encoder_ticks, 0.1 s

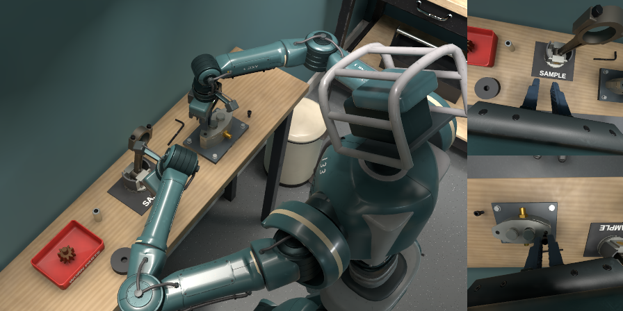R joints 88 9 -88 71 -92 91 -138, 520 -3 112, 0 0 -100, -33 94 0, 12. L joints 75 61 -71 125 -118 86 63, 462 240 146, 47 1 -88, 3 -100 0, 22. Torso joints 427. Base. Camera -155 707 1320, 37 -46 -81, -74 -67 4
3054,2151,1048,2853,999,3084,483,12,2903,2747,1236,3476,710,3025,2768,22,427,0,0,2048

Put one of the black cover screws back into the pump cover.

3045,2147,1039,2847,994,3071,226,0,2903,2748,1236,3476,710,3024,2767,22,427,0,0,2048
